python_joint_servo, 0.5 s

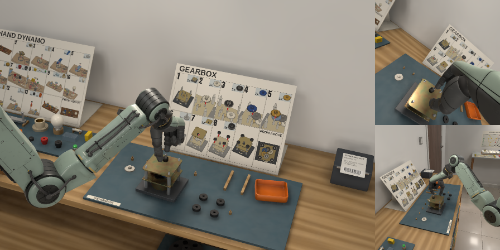R joints 48 19 105 22 -94 -32, 520 -347 1008, 0 -1 -100, 99 -14 0, 18, tips 19 30 149, 21 81 150, 8 53 90, -13 49 79. Torso joints 736. Camera -777 -712 1944, 83 19 -53, 25 -97 4
arm.servo_j([0.833, 0.327, 1.840, 0.388, -1.636, -0.559])
arm.gripper.move(0.018)
arm.move_thumb(0.019, 0.030, 0.149)
arm.move_index(0.021, 0.081, 0.150)
arm.move_middle(0.008, 0.053, 0.090)
arm.move_ring(-0.013, 0.049, 0.079)
torso.move(0.736)

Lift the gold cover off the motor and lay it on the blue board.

arm.servo_j([0.826, 0.311, 1.817, 0.390, -1.597, -0.571])
arm.move_thumb(0.020, 0.030, 0.149)
arm.move_index(0.020, 0.082, 0.150)
